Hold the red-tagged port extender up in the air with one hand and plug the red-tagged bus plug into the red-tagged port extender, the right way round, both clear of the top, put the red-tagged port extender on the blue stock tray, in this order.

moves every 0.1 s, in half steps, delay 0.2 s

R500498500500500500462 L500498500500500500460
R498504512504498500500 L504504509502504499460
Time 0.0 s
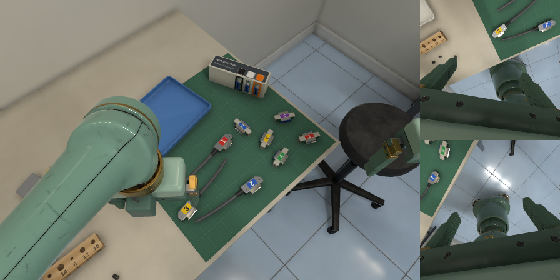C563 R579614295500600500600500502110e642572261 L476618282500600500600500502110e435584226

R496514530512494502500 L513514525502512499460
R490526554519490503500 L520522548504522500460
R486536574526486504500 L528530564506528499466
R483540583530484504500 L531534574508532499500
R484540585531484506500 L534536575510534498500
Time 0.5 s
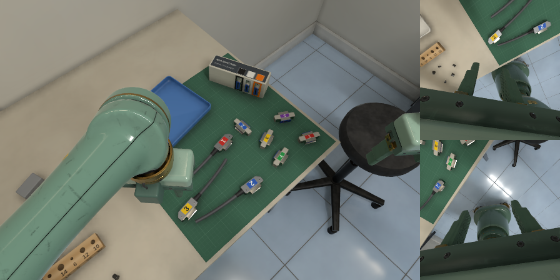C563 R577618303498600510600501507072e641574262 L479621289501600502600500491034e437585231

R484540585531484506500 L534536575510534498500
R482538586531484506500 L531536574510534498500
R484536581530486504500 L530532570508532499500
R487532571528488503500 L527528563508528499500
R489524557521490504500 L523522549508522499500
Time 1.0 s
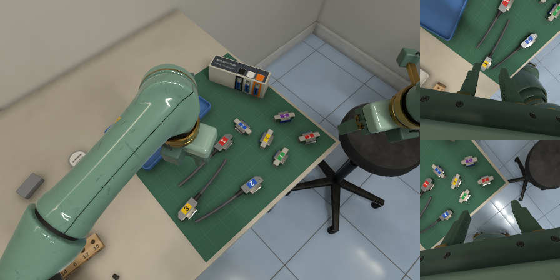C563 R573630327490593535597502522072e639584268 L487631310504600508592500460034e445592246

R491516541517492504500 L517516534506516499500
R494508522512496502500 L509508520
R497502508 L503502507502504499500
hold
L499498498502500499500
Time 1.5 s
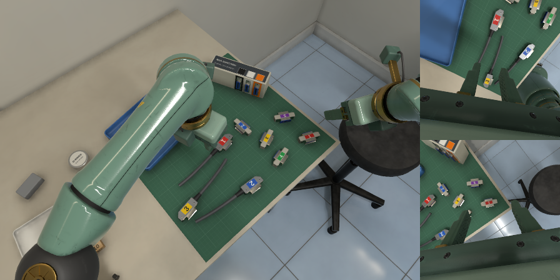C563 R571635338486587547596500529072e638591271 L492636320506599511585501447034e451597254

hold
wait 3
R501498497 L501496497
hold
hold
hold
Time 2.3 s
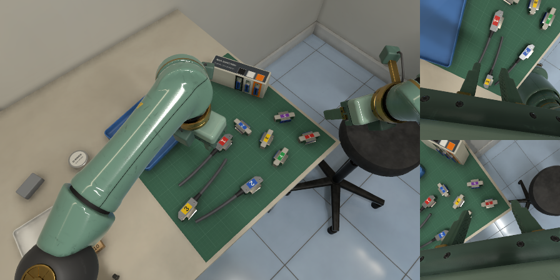C563 R570635338486587548596500529072e638591271 L492636320506599512585501447034e451597254

R499500498 L499502498
R500512500e503508503 L500514500e498516505
R500532500498498501500e506520508 L501532502498500501500e496536511
R502550504e507532512 L499548503e490552513
R499552503e507532512 L499552503e487554510
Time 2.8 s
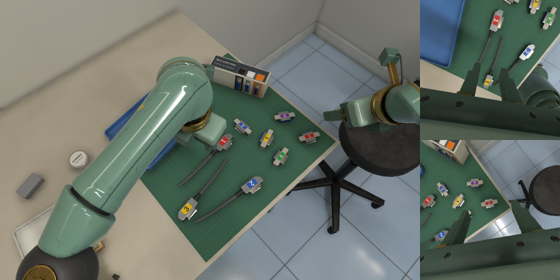C563 R571637338486587548596500529072e638591271 L492638320506599512585501447034e451598254

R501546497e507530512 L499546498e486550508
R500536496e509528511 L500536496e488544507
R500522496e508520508 L500522496e489534505
R500504496e505506502 L502504495502500499500e493514503
R499494494502500499500
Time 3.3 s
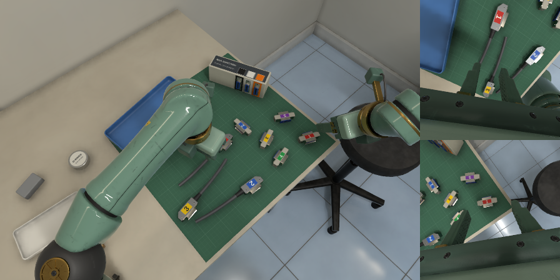C563 R571650339485587547596500530072e641600274 L492651320506599511585501447034e448612257

hold
L500498500
hold
R499504503 L502504504
R489514511 L510510518502504499500
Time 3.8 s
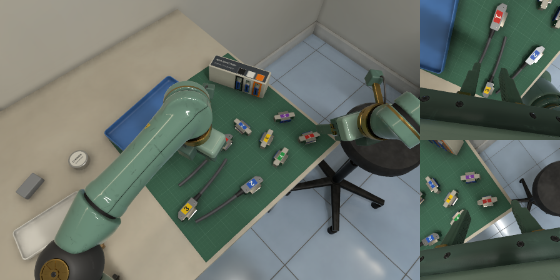C563 R570649338486587548596500530072e641600274 L492650320506599512585501447034e447614257

R482528519 L518522536501510497500
R477550523 L523546549501514497500
R479564522501502502500 L526562552503514497500
R487566514 L521568539503510497500
R492558506 L512564523504508498500
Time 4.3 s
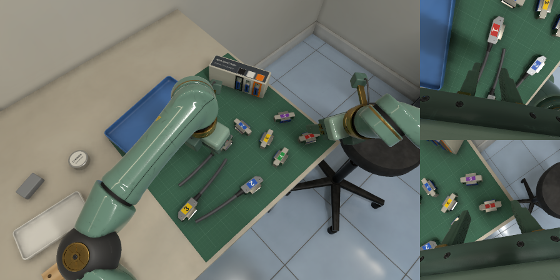C563 R566658342486587547596500529072e637604277 L496658328509599512580500440034e451618262

R496544500500500500500 L506550508504506498500
R499530498 L503536501
R501514497
L499504498
hold
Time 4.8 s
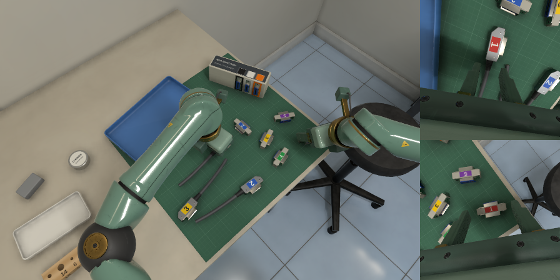C563 R565670344486587548596500529072e634612280 L498671333511599513577500436034e454627266

hold
R498514501 L500514500
R499530503 L501530502
R499534503 L499534503
R500528500 L500528500
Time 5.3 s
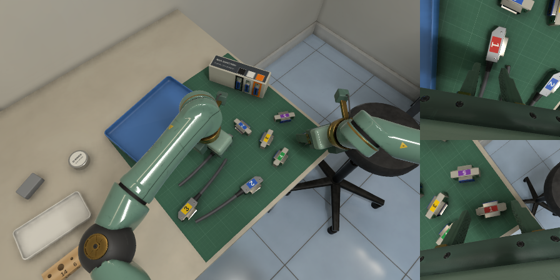C563 R565672344486587548596500529072e634613280 L498673333511599513577500436034e454628265

R499518498 L499518498
R499510498 L501512497
R499504498 L499504498
hold
hold
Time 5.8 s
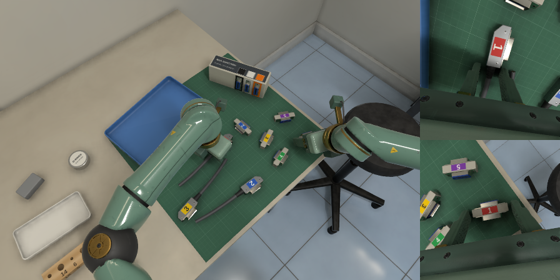C563 R564678345486587548596500529072e633617281 L498680334511599513577500436034e454632265

R502498499500500500460 L502498499502500499466
R502498499500500500460
R499498498500500500460
R499500498500500500490
R500498500500500500490
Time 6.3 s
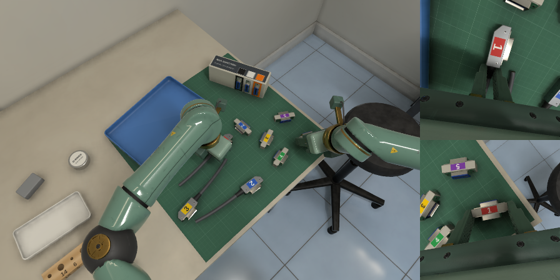C563 R565679345486587548596500529059e634617281 L498680334511598514577500436012e454632265

R502498499500500500490
hold
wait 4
R499474498 L499484498
R499448498499500503500 L502468499
R498438496489502511500 L506448499
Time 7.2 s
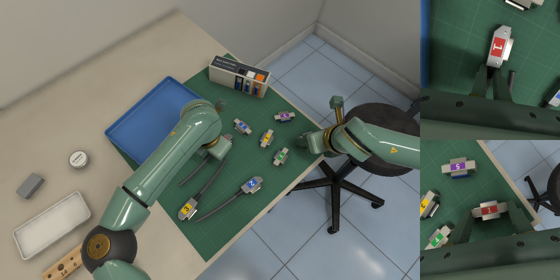C563 R565679345486587548596500529059e633617281 L498680334511598514577500436012e454632265

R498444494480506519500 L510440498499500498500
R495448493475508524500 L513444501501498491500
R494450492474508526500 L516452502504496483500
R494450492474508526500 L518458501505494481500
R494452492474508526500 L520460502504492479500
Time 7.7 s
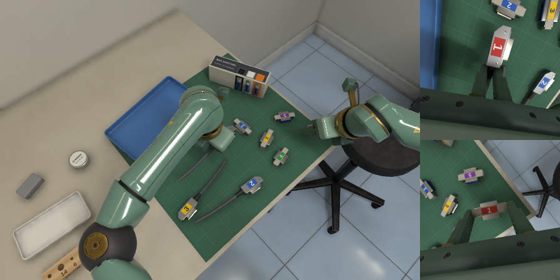C563 R564665344476590537596515524059e635612280 L500668334514598514577498437012e455626266

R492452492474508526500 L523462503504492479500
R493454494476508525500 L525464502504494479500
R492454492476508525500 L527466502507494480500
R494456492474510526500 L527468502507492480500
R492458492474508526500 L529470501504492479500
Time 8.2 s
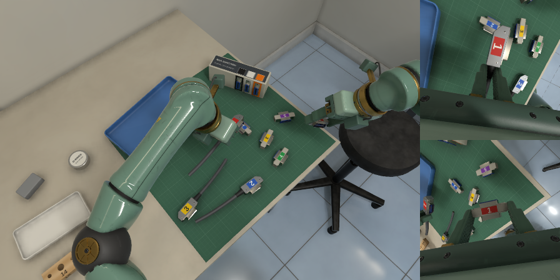C563 R562652342456588518590543510059e636613280 L506657335531593519579485441012e453625264

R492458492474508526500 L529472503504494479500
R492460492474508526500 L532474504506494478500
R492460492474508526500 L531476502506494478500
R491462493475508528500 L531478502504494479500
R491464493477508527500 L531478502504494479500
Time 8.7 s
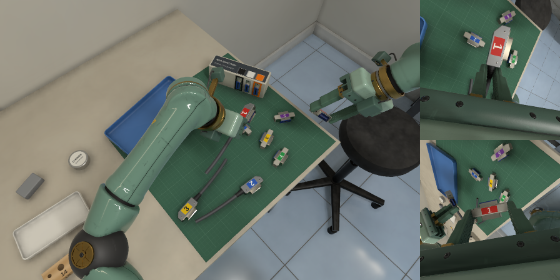C563 R560642340438579503578562492059e635614280 L513650336545586525579474445012e452626263

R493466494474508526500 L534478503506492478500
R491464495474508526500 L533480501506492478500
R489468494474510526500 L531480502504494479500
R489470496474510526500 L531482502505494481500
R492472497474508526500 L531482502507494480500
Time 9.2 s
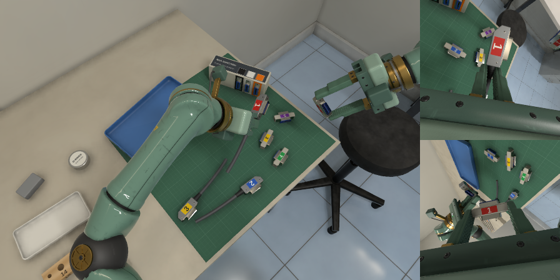C563 R558631339419558490558575468059e634618281 L522644337561572533576460449012e451629263

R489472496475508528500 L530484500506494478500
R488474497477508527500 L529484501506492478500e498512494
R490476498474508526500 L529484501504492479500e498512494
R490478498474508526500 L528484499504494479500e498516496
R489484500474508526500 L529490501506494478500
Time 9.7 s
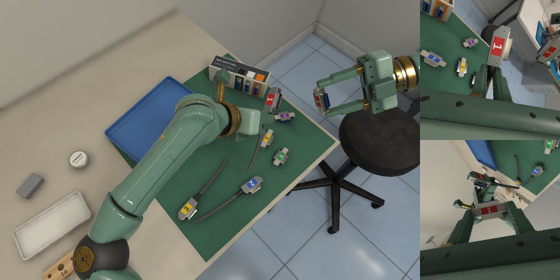C563 R555624338407533486535576446059e636624281 L531641338571558540570448451012e450633262

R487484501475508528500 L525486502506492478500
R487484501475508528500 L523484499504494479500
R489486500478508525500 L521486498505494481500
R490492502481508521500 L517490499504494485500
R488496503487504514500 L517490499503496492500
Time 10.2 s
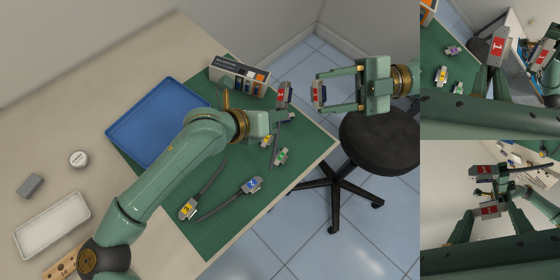C563 R552619338401506488513566426059e637633281 L538637338578542546561436453012e450638261

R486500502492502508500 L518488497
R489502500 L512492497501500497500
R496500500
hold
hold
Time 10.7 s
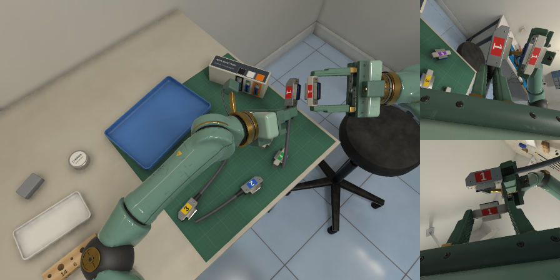C563 R549619339400494492503558419059e636639281 L542635338580534550558433453012e451640262

L507490495507492495500
L513480490511486491500
L514480487509490492500
L509486490
L504492494
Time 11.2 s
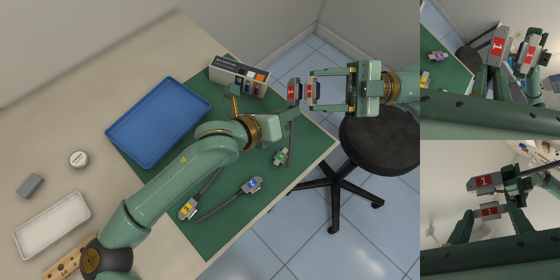C563 R549619340400494492503558419059e636639281 L544633338578529555558433454012e450640261

hold
hold
hold
L501498497
L503498497503500501500
L505496496
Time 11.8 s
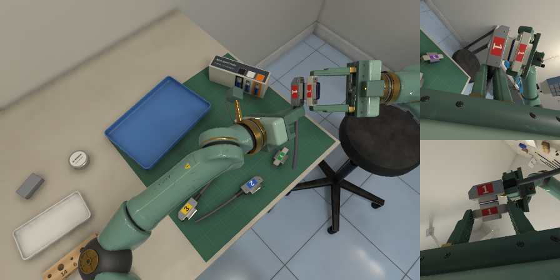C563 R549619340400494492503558419059e636639281 L545631336578527556557432453012e450640261

L505492496503502501500
L506488493503504503500
L507484491506504504500
L511480489510506502500
L512476488512506502500
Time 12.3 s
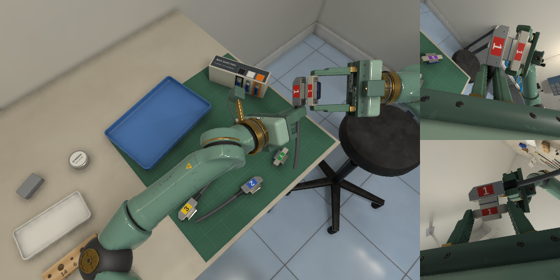C563 R549618339401494492503558419059e636639281 L546631336578528556558434452012e450639261

L514474487512508502500
L516470487512508502500
L514472487511508500500
hold
L508488494507506497500
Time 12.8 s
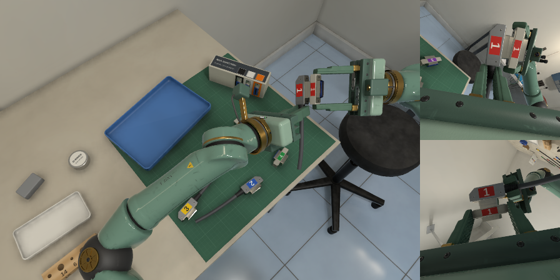C563 R550617339401492491502559419059e636639281 L547628335578528556560438449012e451638262

L502498499505504496500
L497508503502502495500
L494512507500502496500
L495508504
L497504503
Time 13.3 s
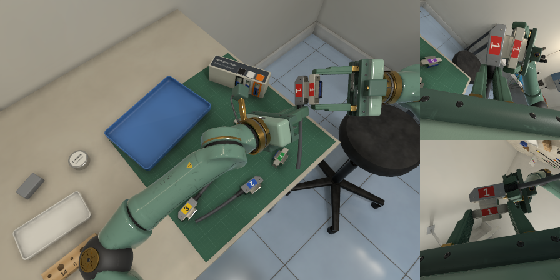C563 R549618340401493492502559419059e636639281 L546630335579527556558438448012e450639262

L498500501500498500500
hold
hold
L498500501500498500510
hold
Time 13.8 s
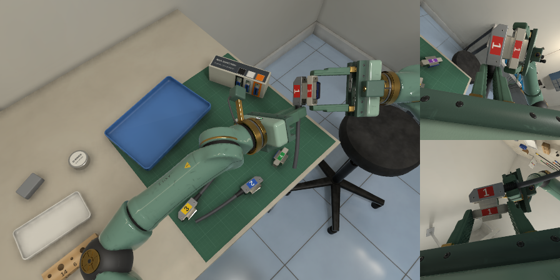C563 R549619340400494493503559419059e636639281 L546631336579526555557437447012e450641261

L500500500500500500500
hold
L499498498
L489492494
L481488491498500501500
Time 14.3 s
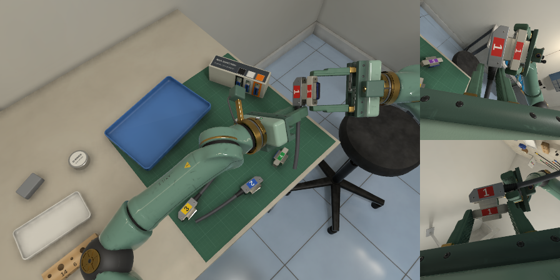C563 R549619340400494492503558419059e636639281 L546631336579526555557437448022e450641261

L479486492490508507500
L484482494484516513540
L493474503478520516540
L500468511478520516537
L504468514478520516500
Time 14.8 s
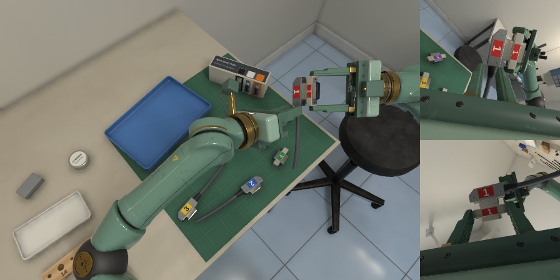C563 R549619340400494492503558419059e636639281 L541628335581533549558436449034e449637261

L506470513478520516500
L507474510479520518500
L506480508479520518500
L509488507478520516500
L514496507480518515500
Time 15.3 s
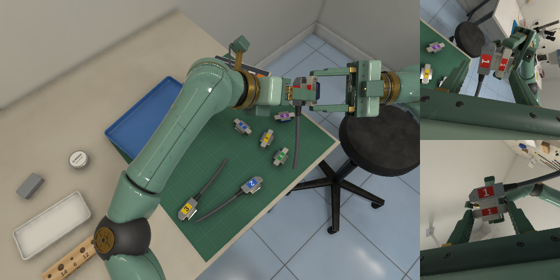C563 R549619340400494492503558419059e636639281 L542621339581553525557435451071e463624270

L518506507488512512500e569480518
L520510507e543504514
L516510506e523514508
L511506506500498500500e515510504
L507500501
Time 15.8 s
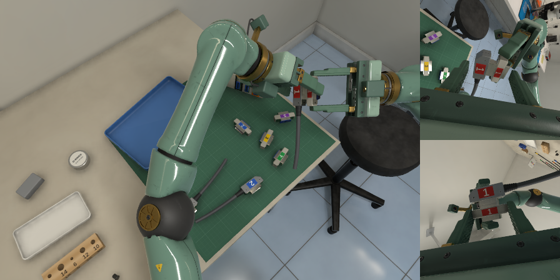C563 R549619340400494492503558419059e636639281 L546620341577563506558434452071e481616276

L504498498500500500460
L501498497500500500460
L501498497500498500460
L498498496500498500460
L500496496501498502460
